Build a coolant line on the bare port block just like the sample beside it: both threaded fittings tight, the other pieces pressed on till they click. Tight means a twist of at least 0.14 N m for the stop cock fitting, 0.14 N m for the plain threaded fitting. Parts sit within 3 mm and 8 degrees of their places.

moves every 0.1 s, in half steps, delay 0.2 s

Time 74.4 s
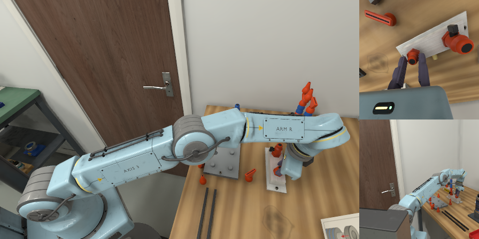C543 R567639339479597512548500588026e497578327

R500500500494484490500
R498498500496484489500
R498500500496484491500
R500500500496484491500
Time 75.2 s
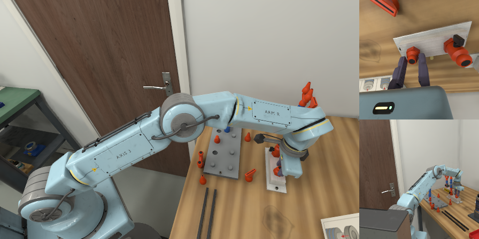C543 R567639339494600501523500597026e491566335

R500502498499502498500
R502502499500522500500
R504502499500544500500
R507502497500572500500
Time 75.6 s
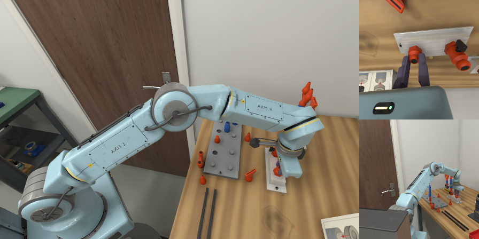C543 R566639338500600500519500598018e489563337

R507500497500592498500
R507500496499600498500
R505502495498602500500
R503500495500600498500
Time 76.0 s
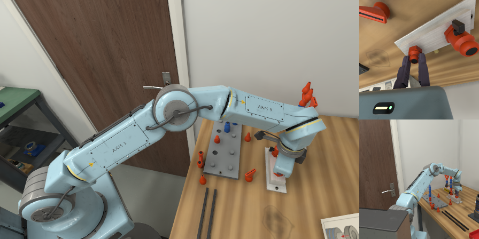C543 R568639338500600500569500572018e490566339

R503500495500600498500
R501500494500602498500
R499500494500602498500
R497500493500604498500
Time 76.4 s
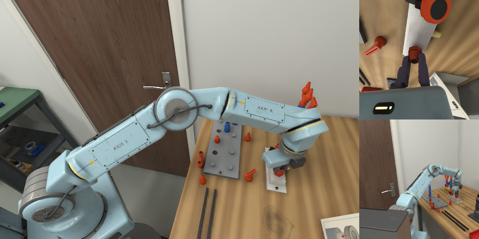C543 R568639336499600500600501504018e490568340

R497500495499604498500
R495500495499606498500
R495500497499606498500
R492500498499606498500
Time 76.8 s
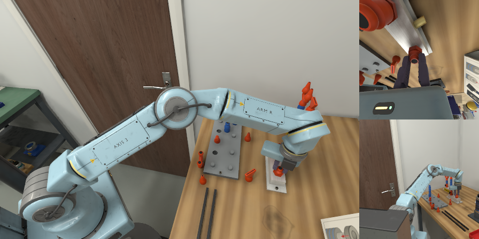C543 R568639335499600500573500432018e489569342

R492500500499604498500
R492500500499604498500
R493500503499602498500
R493500504499600498500
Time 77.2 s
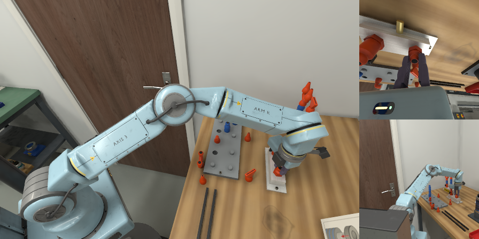C543 R566639334499600500502500400018e488569345

R495500505499600498500
R494500507499600498500
R496500507499598498500
R496500509498598500500
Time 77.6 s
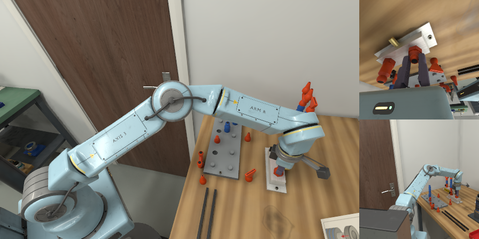C543 R565639334500600500432500426018e487569348

R498500508500580500500
R501500506500556500500
R501500504498532500500
hold
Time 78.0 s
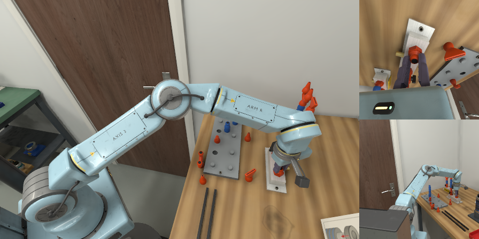C543 R564639336499600500401499483018e486570350

R501500502500502500500
hold
R501500502500500500510
R500500502500498500508
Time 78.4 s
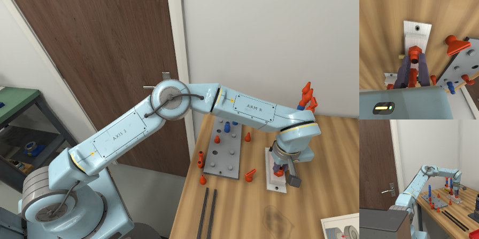C543 R564639336499600499400499493018e486570351

hold
R498500500500488498500
R497500497500474500500
R496500493500450502500e498486489
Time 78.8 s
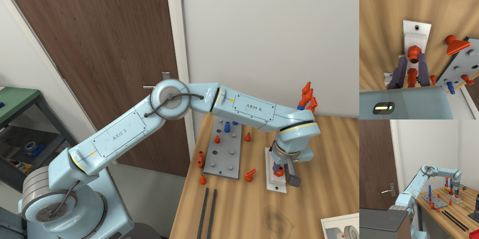C543 R564639336500600500401500490026e486570351

R500500490502422500500
R505498489502408500500
R506500491500402502500
R508500494500400502500
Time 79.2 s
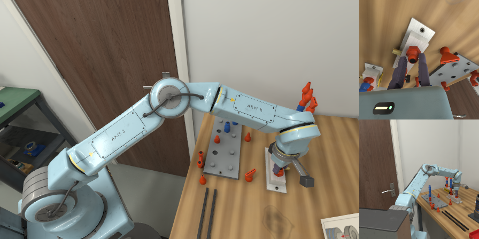C543 R563639334500600500419500441026e486567348

R510500494502398500500
R512500494502398500500
R513500499500394502500
R512500501500394502500
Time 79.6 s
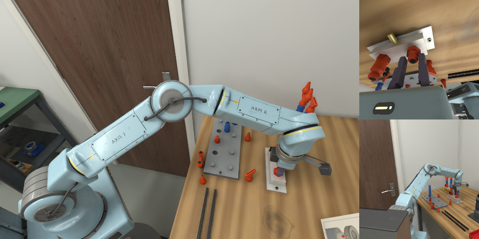C543 R565639333500600500483500401026e488567345

R510502502501394502500
R509500504501396502500
R509500506500394500500
R508500508500394500500
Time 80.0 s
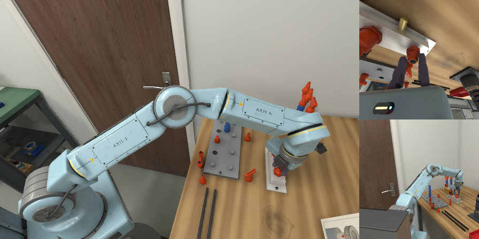C543 R568639334499600500559500419026e490568341

R506500512500394502500
R504500511500396502500
R502500511501394502500
R500500510501396502500
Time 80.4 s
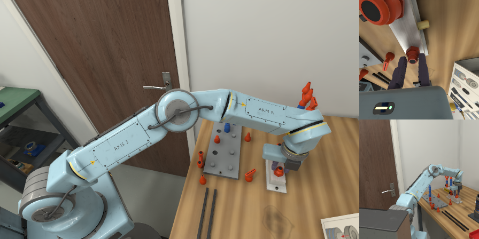C543 R569639336500600499599500486026e491569339

R497500512500396500500
R495500511500398500500e496486491
R492500508500400502500
R493500504500402502500
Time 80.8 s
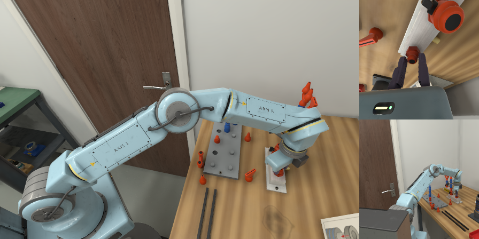C543 R569639338500600500579500561026e490567338

R490500506500406500500
R492500500500428500500
R495500497500456502474
R497500495500480500500
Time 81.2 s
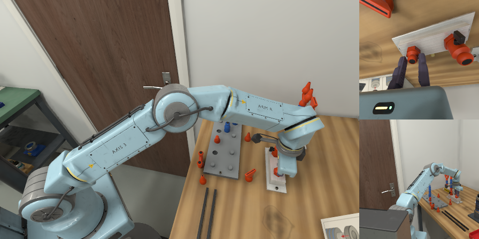C543 R567639339500600500524500597026e489564336

R499500498500498500500
R500500498500518500500
R502500499500538500500
R504500499500566500500
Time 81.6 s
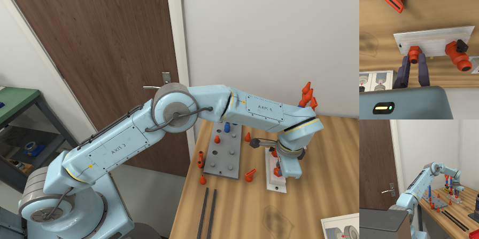C543 R567639338500600500521500598018e489563336

R505500497500588498500
R505498495500598498500
R505500495500600500500
R503498495500602498500
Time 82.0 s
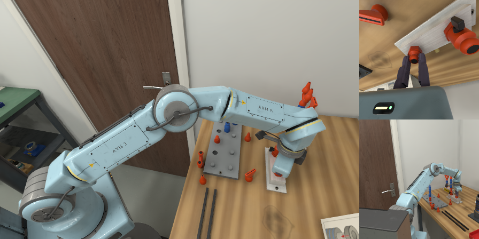C543 R568639338500600500573500569018e490566338

R501498494499602498500
R501498494499600498500
R499498494500602498500
R497498493500604498500
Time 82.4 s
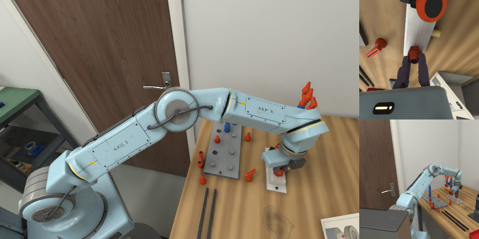C543 R568639336499600499600501498018e490568340

R497498493499606498500
R495498495499604498500
R495498497499604498500
R495498497499606498500
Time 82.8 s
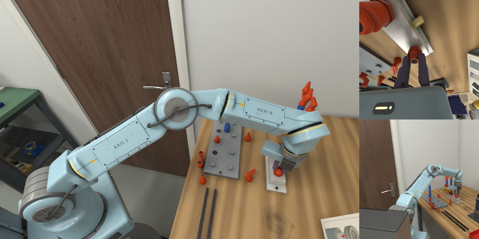C543 R568640334499600500569501428018e490569342

R494498499499606498500
R494498501499604498500
R493498503499602498500
R493498503499602498500
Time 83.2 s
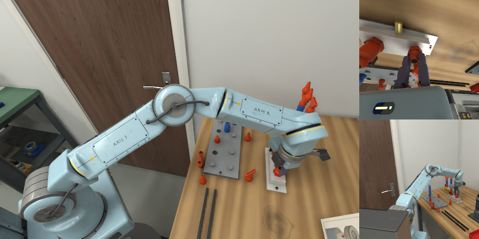C543 R566640334499600500496500400018e488569345

R495498505499600498500
R495498505499600498500
R496498507499598498500
R496498507499596498500
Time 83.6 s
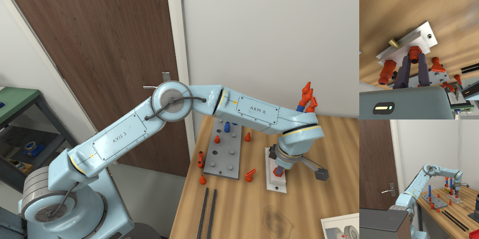C543 R564640335500600500428500431018e487569348

R498498508499586498500
R499498506500564500500
R499498504500538498500
hold
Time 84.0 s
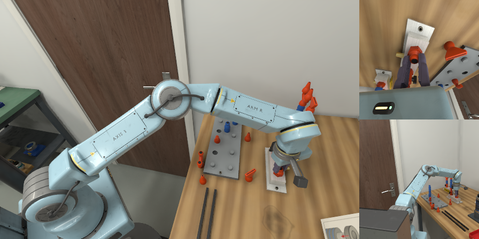C543 R564640336499600500401499486018e487570350

R500498500500504500500
hold
hold
R498498500500500500510
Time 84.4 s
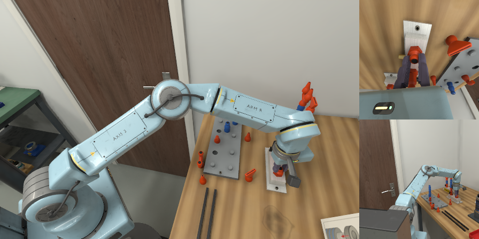C543 R564640336500600500400500493018e486570350

R498498500500496500508
R497498497500482500500
R495500495500464500500
R497500493500438500500e501486488
R502502492500412502500
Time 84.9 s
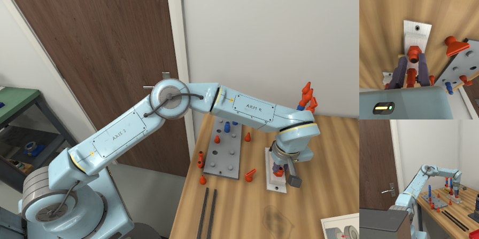C543 R563639336500600500401500483026e486569351

R507502489500402502500
R508500492502402500500
R508498494502400500500
R510500494500398502500
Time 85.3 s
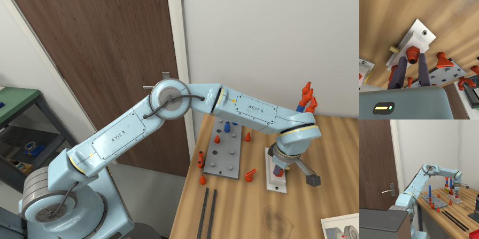C543 R564640334500600499432499427026e487567347

R511502498500394502500
R513500499500394502500
R512500501501396502500
R511500505501394502500
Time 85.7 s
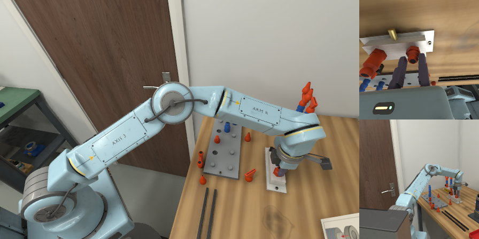C543 R566640333500600499503499400026e489568343

R509500504500396500500
R508500508500394500500
R506500510501396502500
R504500509501396502500
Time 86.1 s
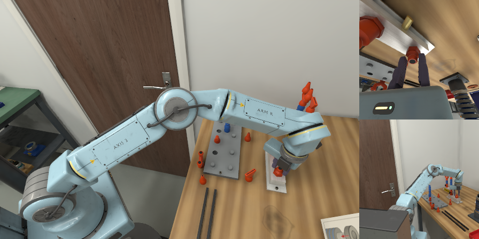C543 R568639334500600499574499433026e490568340

R502500511500396502500
R501500513500394502500
R499502512500396500500e503490488
R496500509500396500500
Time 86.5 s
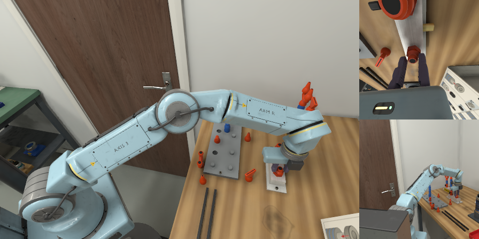C543 R569639336500600500600500506026e491568338

R492498508500398502500
R492500508500400502500
R492500506501400502500
R491500502502416500500
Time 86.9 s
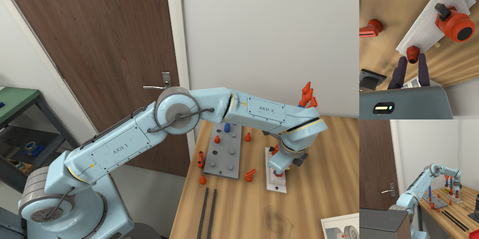C543 R568639339500600500566500575026e490565336

R494500499500442500474
R495500497498468500500
R499500498500488500500
R500500498500508500500
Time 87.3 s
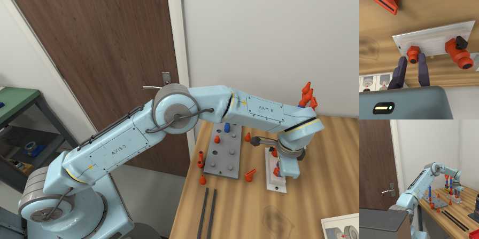C543 R567639339500600500518500598020e490563335

R500500498500526500500
R502500499500554500500
R505500497500582500500
R505500495500596498500
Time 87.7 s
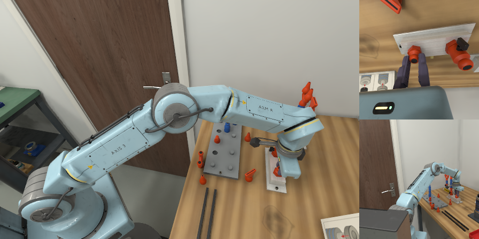C543 R567639338500600500529500596018e490564335

R505500495499598498500
R503500495498600500500
R502500492500604500500
R502500492500604498500
